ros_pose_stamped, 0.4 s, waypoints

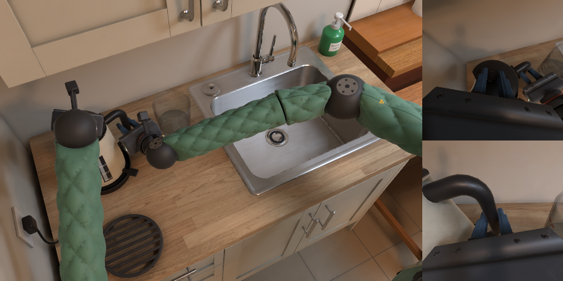R 894 515 1029, 92 26 -30, 28 -96 2, 23. L 844 624 1179, 75 -2 -66, -32 -89 -33, 23. Camera 155 572 1930, 52 -24 -82, -44 -90 -1
right_pose: {position: {x: 0.8938, y: 0.5146, z: 1.0288}, orientation: {x: -0.797, y: -0.121, z: -0.586, w: 0.077}}
right_gripper: {position: 0.0228}
left_pose: {position: {x: 0.8439, y: 0.6239, z: 1.1794}, orientation: {x: -0.884, y: 0.219, z: -0.404, w: 0.088}}
left_gripper: {position: 0.0226}

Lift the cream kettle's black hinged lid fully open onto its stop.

right_pose: {position: {x: 0.8946, y: 0.5140, z: 1.0296}, orientation: {x: -0.797, y: -0.115, z: -0.587, w: 0.086}}
right_gripper: {position: 0.0000}
left_pose: {position: {x: 0.8501, y: 0.6063, z: 1.1961}, orientation: {x: -0.883, y: 0.277, z: -0.324, w: 0.197}}
left_gripper: {position: 0.0000}
